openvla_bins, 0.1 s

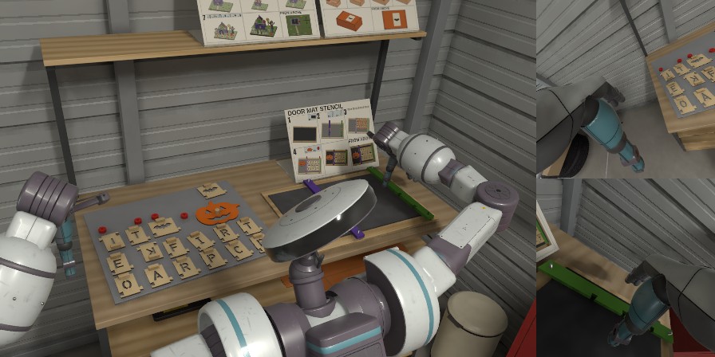R 515 4 1834, -3 84 54, 90 -21 37, 113, tips 21 -8 153, 30 122 156, 5 128 154. L -470 169 1041, -6 85 52, 65 43 -62, 119, tips 21 14 152, 30 -130 154, 6 -130 154. Base. Camera 1021, 6 -85 -53

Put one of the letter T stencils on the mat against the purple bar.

112 131 123 127 119 123 206 128 131 128 128 126 128 128 125 128 128 128 128 128 128 128 255 128 128 128 128 128 128 128 128 128 128 128 128
